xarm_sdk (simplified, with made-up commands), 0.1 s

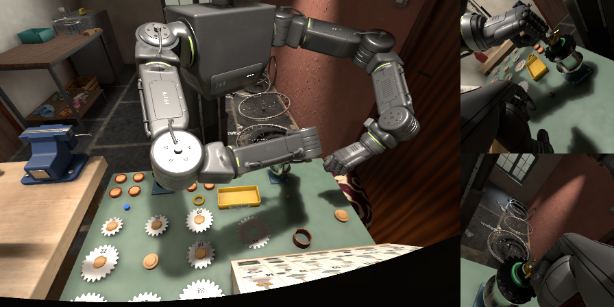R 322 64 950, -23 15 -96, -61 75 26, 0, tips 18 37 68, 14 42 105, 5 36 62, -8 34 55, -19 33 50. L 469 134 928, 0 0 -100, 50 87 0, 19, tips 14 -18 91, 14 -61 92, 5 -36 62, -9 -33 55, -18 -33 50. Base. Camera 637 -395 1404, -60 44 -66, 60 80 0
right.set_servo_cartesian([321.8, 64.4, 949.6, 164.9, -4.5, -139.8])
right.set_gripper_position(0)
right.move_thumb(17.8, 37.1, 67.7)
right.move_index(14.0, 42.4, 105.3)
right.move_middle(5.2, 36.4, 62.3)
right.move_ring(-8.2, 33.9, 55.5)
right.move_little(-18.6, 32.5, 50.1)
left.set_servo_cartesian([469.5, 134.0, 928.2, -179.8, -0.1, 150.1])
left.set_gripper_position(197)
left.move_thumb(13.5, -17.5, 90.5)
left.move_index(13.9, -61.2, 92.0)
left.move_middle(5.1, -36.4, 61.9)
left.move_ring(-8.6, -33.5, 55.4)
left.move_little(-17.9, -33.3, 49.6)
base.move(0.0, 0.0, 0.0)

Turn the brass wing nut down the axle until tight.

right.set_servo_cartesian([316.5, 62.0, 949.1, 164.9, -5.0, -139.1])
right.move_thumb(17.8, 36.9, 67.9)
right.move_index(16.0, 31.8, 101.4)
right.move_middle(5.2, 36.5, 62.2)
right.move_ring(-8.2, 33.9, 55.4)
right.move_little(-18.3, 32.7, 49.9)
left.set_servo_cartesian([468.0, 132.5, 929.3, -180.0, -0.1, 150.1])
left.set_gripper_position(196)
left.move_thumb(13.6, -17.4, 90.5)
left.move_index(13.9, -60.7, 91.9)
left.move_middle(5.1, -36.3, 61.7)
left.move_ring(-8.6, -33.7, 55.1)
left.move_little(-18.2, -33.8, 49.0)
base.move(0.1, 0.2, 0.0)
